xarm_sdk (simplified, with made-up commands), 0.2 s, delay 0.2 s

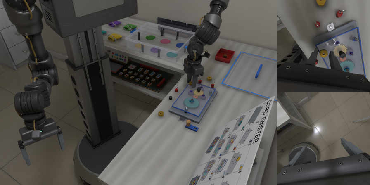R 333 -402 96, 23 -13 -97, -1 -99 13, 110. L 338 342 50, 0 0 -100, 96 -29 0, 37. Base. Camera 953 -413 789, -63 44 -64, 60 80 -4
right.set_servo_cartesian([333.4, -402.2, 95.7, 172.6, -13.2, 0.9])
right.set_gripper_position(850)
left.set_servo_cartesian([337.9, 342.0, 49.9, 179.8, 0.0, 73.0])
left.set_gripper_position(284)
base.move(0.0, 0.0, 0.0)

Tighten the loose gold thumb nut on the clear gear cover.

right.set_servo_cartesian([333.1, -402.3, 95.6, 172.7, -13.2, 0.9])
left.set_servo_cartesian([338.0, 342.4, 49.7, 179.8, 0.0, 101.0])
left.set_gripper_position(0)
